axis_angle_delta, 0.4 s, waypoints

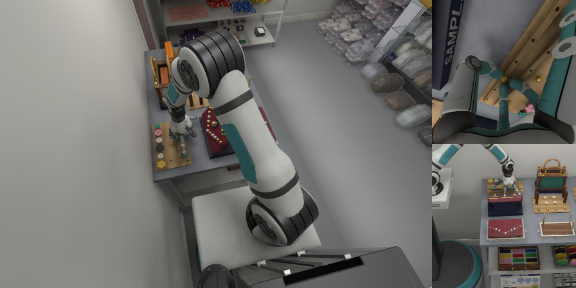R 538 227 21, 0 0 -100, 36 93 0, 19, tips 0 -18 133, 113 -36 129, 11 14 132, -10 14 133, -112 -36 130. Base. Head -12 60. Camera 8 175 824, 49 -10 -87, -21 -98 0

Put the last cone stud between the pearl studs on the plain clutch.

position: 0.0 0.0 0.0; gripper: 0.6; thumb: 0.0 0.8 0.0; index: 0.0 0.0 0.0; middle: -0.4 -0.5 0.0; ring: 0.4 -0.5 0.0; little: -0.2 -0.1 -0.2
base: 0.0 0.0 0.0
